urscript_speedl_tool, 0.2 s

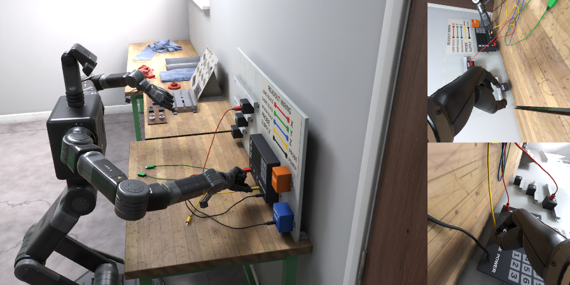R 110 844 1299, 85 51 14, -17 1 99, 0, tips 18 39 124, 16 55 126, 7 45 63, -10 43 56, -22 42 51. L -228 713 1818, 62 70 35, -50 0 87, 19, tips 15 -23 125, 15 -70 126, 7 -44 74, -10 -40 66, -22 -39 59. Base. Camera 908, -1 44 90, 100 3 0

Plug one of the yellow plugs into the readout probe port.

speedl(in_tool([-0.004, 0.001, 0.005, 0.00, 0.00, 0.00]), a=5) # right
rq_move(255) # right
set_thumb([0.000, 0.000, 0.000]) # right
set_index([0.000, 0.000, 0.000]) # right
set_middle([0.000, 0.000, 0.000]) # right
set_ring([0.000, 0.000, 0.000]) # right
set_little([0.000, 0.000, 0.000]) # right
speedl(in_tool([0.000, 0.000, 0.000, 0.00, 0.00, 0.00]), a=5) # left
rq_move(205) # left
set_thumb([0.000, 0.000, 0.000]) # left
set_index([0.000, 0.000, 0.000]) # left
set_middle([0.000, 0.000, 0.000]) # left
set_ring([0.000, 0.000, 0.000]) # left
set_little([0.000, 0.000, 0.000]) # left
set_base([0.000, 0.000, 0.00])
